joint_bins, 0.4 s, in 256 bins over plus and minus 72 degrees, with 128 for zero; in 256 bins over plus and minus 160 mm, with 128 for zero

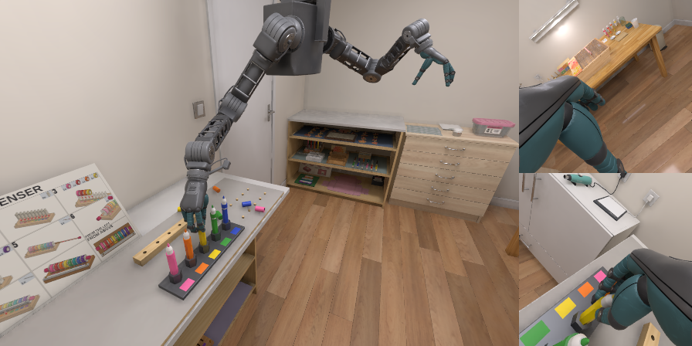R joints -33 14 63 84 37 -44 -1, 90 -753 123, 1 0 -100, 46 -89 0, 11, tips 14 34 124, 25 59 125, 5 61 125, -10 41 59. L joints 50 39 -42 118 38 -97 49, 543 168 478, 0 0 -100, -100 0 0, 96, tips 15 12 123, 21 -106 124, 4 -106 125, -13 -107 122. Torso joints 729. Base. Camera 570 -1109 570, -53 73 -43, 81 58 -1

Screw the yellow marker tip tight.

161 118 139 132 56 101 197 0 129 128 128 128 128 128 128 128 128 128 128 127 128 128 128 128 128 128 128 255 128 128 128 128 128 128 128 128 128 128 128 128 128 128 128 128
